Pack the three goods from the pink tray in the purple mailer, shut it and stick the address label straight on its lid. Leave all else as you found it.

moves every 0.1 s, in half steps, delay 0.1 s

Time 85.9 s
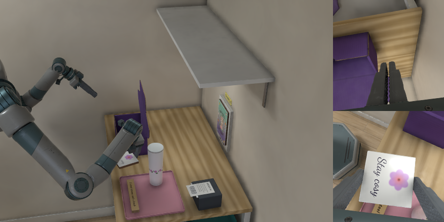C531 R446806646481591538590500544099e408772558 L396783762565575512483498599004e292791746

R497474635501518498500
R496478637500516500500
R496482637500516500500
R496486637501514498500
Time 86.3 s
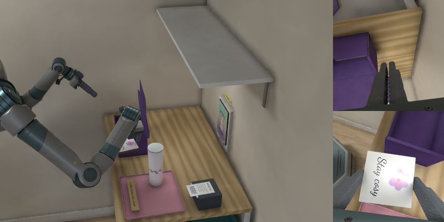C531 R446802669486591539594500535099e412774578 L396783762565575512483498599004e292791746

R497490635501514498500
R497494635501514498500
R497498635503514499500
R497502635503512499500e498476615
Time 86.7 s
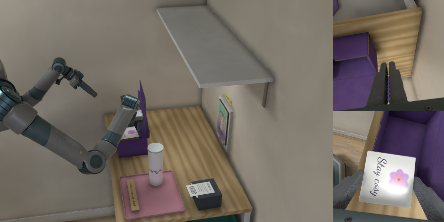C531 R446801693489591540596500527099e413773599 L396783762565575512483498599004e292791746

R497502631501512498500e497472610
R498502613501510498500
R498500588501508498500
R498500549
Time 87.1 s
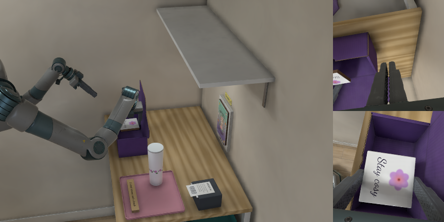C531 R446801716492591541598500520099e413769617 L396783762565575512483498599004e292791746

R497498521
hold
hold
hold
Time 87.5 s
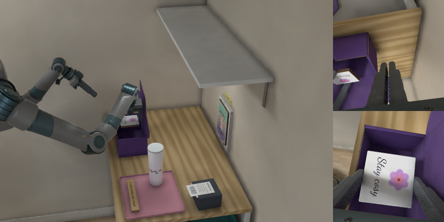C531 R446802722493591541598500518099e412767623 L396783762565575512483498599004e292791746

hold
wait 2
R501496494
hold
hold
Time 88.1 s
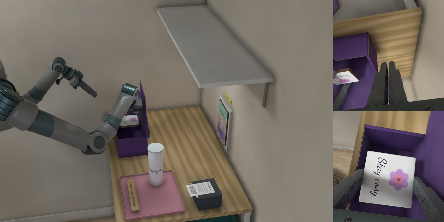C531 R446802722493591541598500518099e412767623 L396783762565575512483498599004e291791746

hold
hold
R499530497
R499560497
R499590497
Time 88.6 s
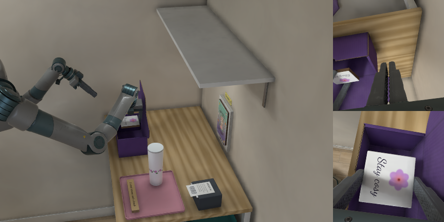C531 R446804722493591541598500518099e412768623 L396783762565575512483498599004e292791746

R499598497
R499600497
R499596497
R499584497e485512503
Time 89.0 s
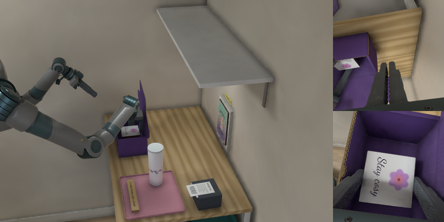C531 R446821722492591541598500518099e408772622 L396783762565575512483498599004e292791746

R499570497500502500500
R499552497
R497536496
R499518497
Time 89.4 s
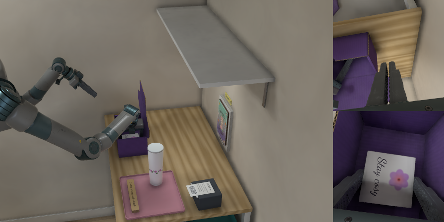C531 R446833722492591541598500518099e405775622 L396783762565575512483498599004e291791746

R499506497501500498510
R499498497500500500507
R499498497500500500500
hold
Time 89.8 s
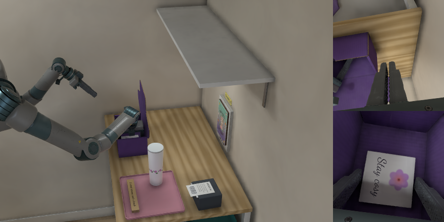C531 R446835722493591541598500518106e404775622 L396783762565575512483498599004e291791746

hold
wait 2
R497462496
R497426496
R499386497
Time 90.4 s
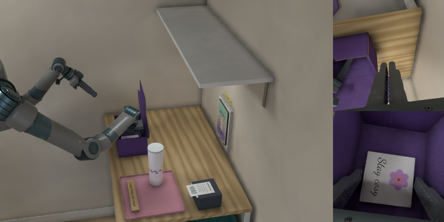C531 R446832722493591541598500517106e404775622 L396783762565575512483498599004e291791746

R499368497e535466503
R500358496e538460505
R498362487e540460501
R499392452
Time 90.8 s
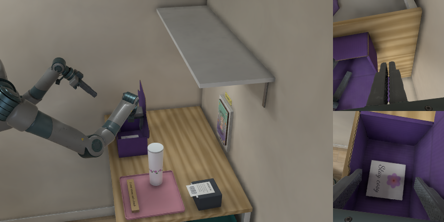C531 R446810722493591542598499517106e409771622 L396783762565575512483498599004e291791746

R500428409
R499464372
R499482356
R501494352
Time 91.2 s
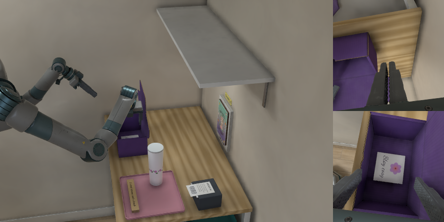C531 R446798707493591542599499517106e413770613 L396783762565575512483498599004e292791746

R503500353499500502460
R505508354499500502460e492514373
R505514354499500502460
R507522353499500502484
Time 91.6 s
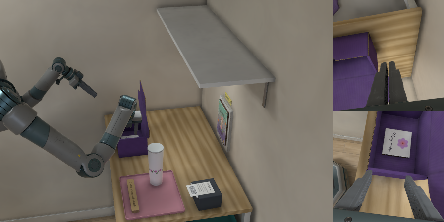C531 R447798683493591542599499517066e412775592 L396783762565575512483498599004e292791746

R508526356
R512532358
R514534362
R516536363500500500500
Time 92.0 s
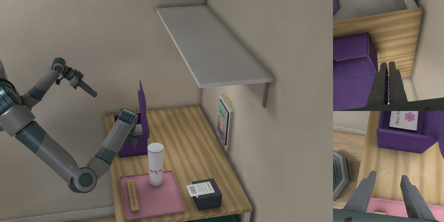C531 R448803658493591542599500517050e408776570 L396783762565575512483498599004e291791746

R516536363
R516538363
R519536362
R520536363
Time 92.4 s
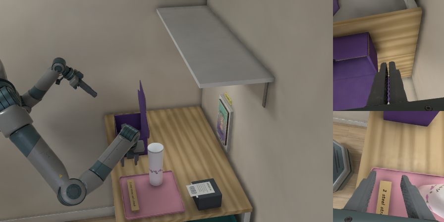C531 R451810635493590542599500517050e401774550 L396783762565575512483498599004e291791746

R523534367
R519530385
R516524408
R507514445
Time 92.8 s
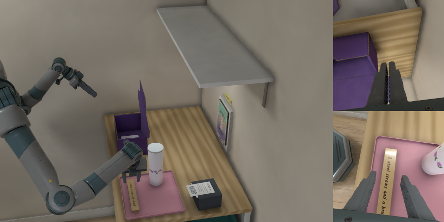C531 R455815613493590542599500517050e394770534 L396783762565575512483498599004e291791746

hold
hold
hold
hold
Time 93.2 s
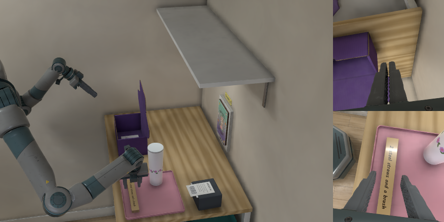C531 R456817608493591542599500517050e392768531 L396783762565575512483498599004e291791746

hold
hold
R496496503
hold
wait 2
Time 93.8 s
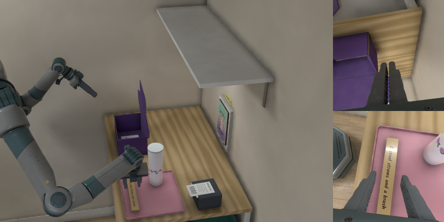C531 R456817609493591542599500517050e392768531 L396783762565575512483498599004e292791746

R497498501
hold
R496502503
R496526507
R496552511
R497568514
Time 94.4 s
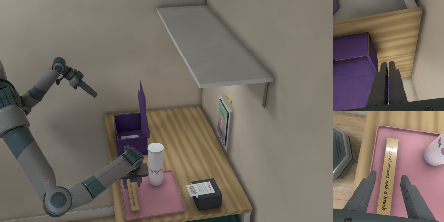C531 R455819609493591542599500517050e392768531 L396783762565575512483498599004e291791746

R496568511
R498562508
R496552503
R497534501
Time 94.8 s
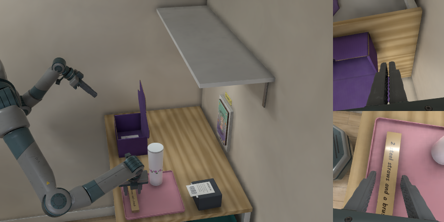C531 R455831611492591542599500517050e390773535 L396783762565575512483498599004e291791746

hold
hold
R498498499500498500480
hold
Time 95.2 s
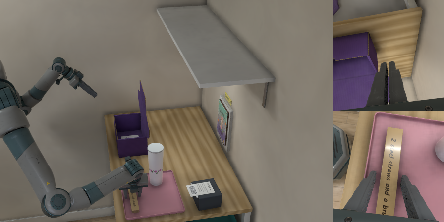C531 R455834611493591542599500517050e389774536 L396783762565575512483498599004e291791746

hold
R497498501
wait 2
R496470503
R497444510
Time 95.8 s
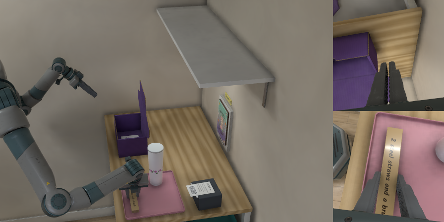C531 R455834611492591542598500518033e389774536 L396783762565575512483498599004e291791746

R493422537
R487420566
R480424594
R478428607
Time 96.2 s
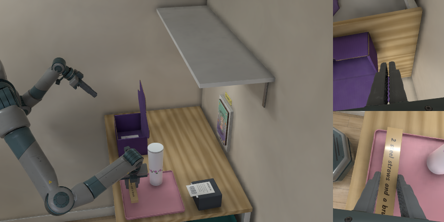C531 R454823618492591542598500518033e392773537 L396783762565575512483498599004e291791746

R477430613
R476430615
R475432616
R474436618
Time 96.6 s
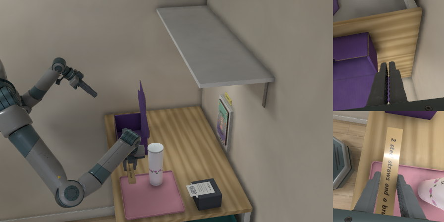C531 R451811637492591541598500518033e399774548 L396783762565575512483498599004e292791746

R473442620
R472448622
R471454623
R469460624
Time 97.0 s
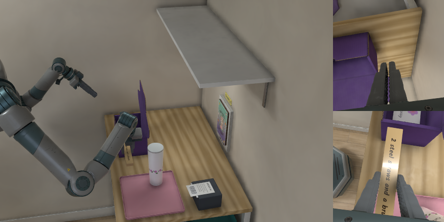C531 R447802657492591541598500518033e406776564 L396783762565575512483498599004e291791746

R470468625
R471476628
R473486629
R475496630
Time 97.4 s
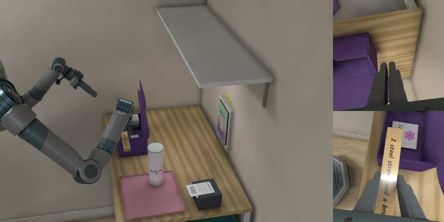C531 R443797679492591541598501518033e410776584 L396783762565575512483498599004e291791746

R477504629
R477510629e498488608
R480514628e495484605
R480518624e493482601
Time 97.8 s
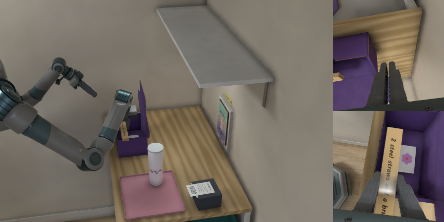C531 R439798701492591541598501518033e411775603 L396783762565575512483498599004e291791746

R483514607
R487512582
R492506548
hold
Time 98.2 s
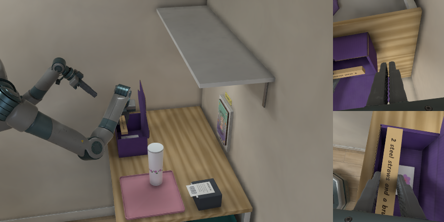C531 R437801719492591541598501518033e409772619 L396783762565575512483498599004e292791746

hold
hold
hold
hold
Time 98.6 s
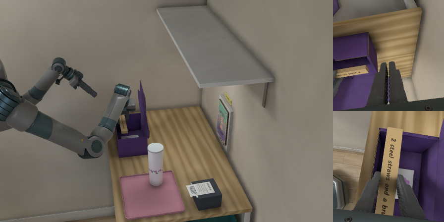C531 R437801721492591542598500518033e409772621 L396783762565575512483498599004e291791746

hold
hold
R500498496
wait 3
R500526496
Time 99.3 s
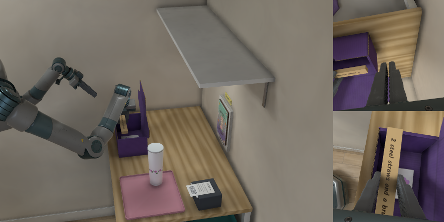C531 R437801721492591542598500518033e409772621 L396783762565575512483498599004e291791746

R503554495
R503582495
R504586497501500498500
R501590498
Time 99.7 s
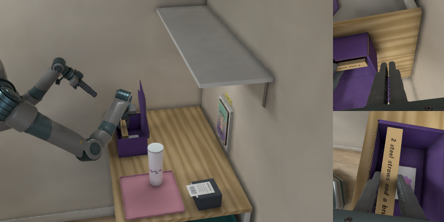C531 R437811720492591541598501518033e407774619 L396783762565575512483498599004e291791746

R499584497e481518494
R497576496e484514496
R499562497e489510499
R499546497
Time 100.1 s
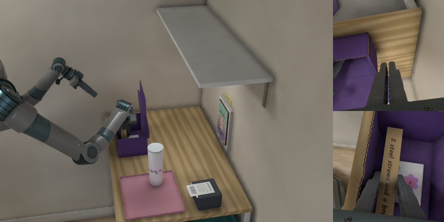C531 R438825720492591542598500518033e403778618 L396783762565575512483498599004e291791746

R499530497
R499516497
R499504497500500500507
hold
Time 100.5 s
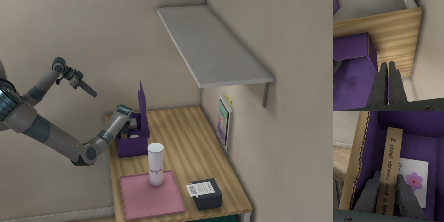C531 R438831720492591542598500518033e402779618 L396783762565575512483498599004e291791746

hold
R498498499
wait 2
R501464498
R505428498
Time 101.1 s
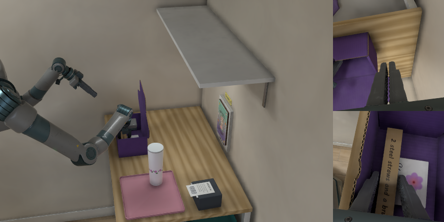C531 R438831720492591541598500518040e402779618 L396783762565575512483498599004e291791746

R507390499
R506374497
R504368489503502499500e538466502
R505374473507504499500e534476484
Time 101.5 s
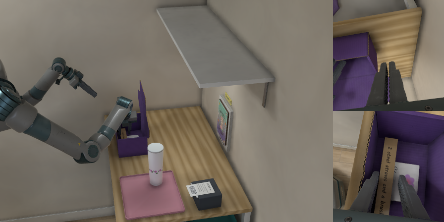C531 R439816720493591542598500518040e405776619 L396783762565575512483498599004e291791746

R509412439518510496500e512510432
R513454405530516496540e484546384
R517488377537520495540e457568344
R520500367539520496540e441568333
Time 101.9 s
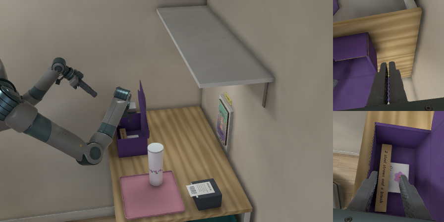C531 R440799713497587549599496513061e408776610 L396783762565575512483498599004e291791746

R520502367540520494524e427560333
R521504370541520495500
R521504370541522495500
R522502368541522495500
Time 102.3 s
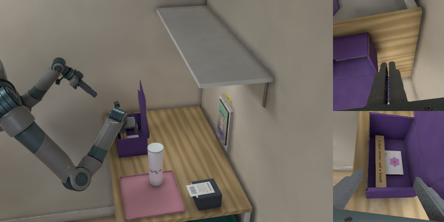C531 R443799691506573568600492499104e396787581 L396783762565575512483498599004e291791746

R521502366540522494500
R522500364541522493500
R522502364541522493500
R524500365541522493500
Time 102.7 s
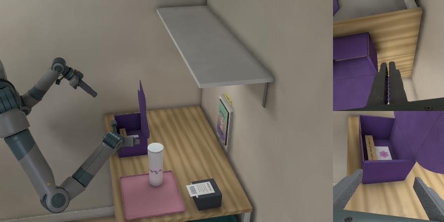C531 R447800669518555582598491485104e378792557 L396783762565575512484498599004e291791746

R529502368540522494500
R538504368540524494500
R553512374540524494500
R569518383540522494500
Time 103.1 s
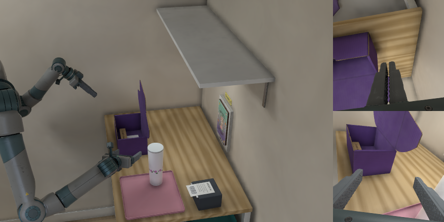C531 R452800646530534589595492471104e360791542 L396783762565575512483498599004e292791746

R586524397537520495500e480526544
R595528410532518495500
R586526431528516495500
R567520448521512495500
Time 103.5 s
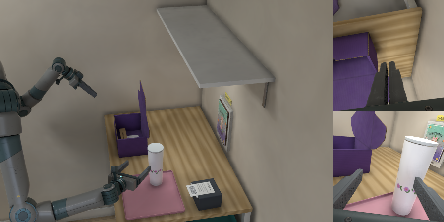C531 R465804627542513590591497458104e354794546 L396783762565575512483498599004e292791746

R540510469513508498500
hold
hold
hold
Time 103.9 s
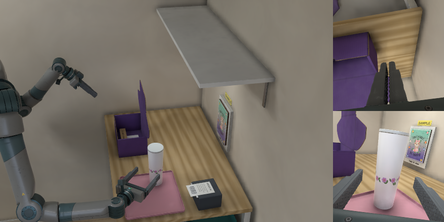C531 R474807620547503588588500453104e358796552 L396783762565575512483498599004e292791746

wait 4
R499498502
hold
hold
R511506529
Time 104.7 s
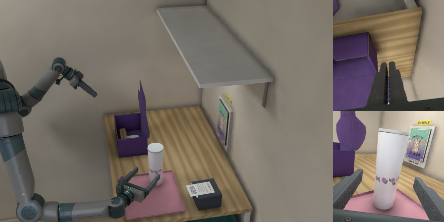C531 R474807620547504588588500453104e358796552 L396783762565575512483498599004e292791746

R526512557
R536514579
R539512583
R535506574
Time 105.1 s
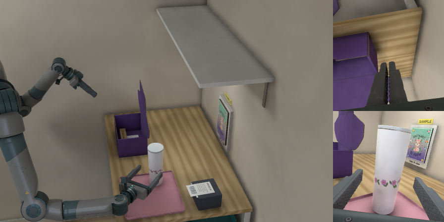C531 R478809627547503588588500453104e362797557 L396783762565575512483498599004e292791746

R529502564
R519498540
hold
R500498504
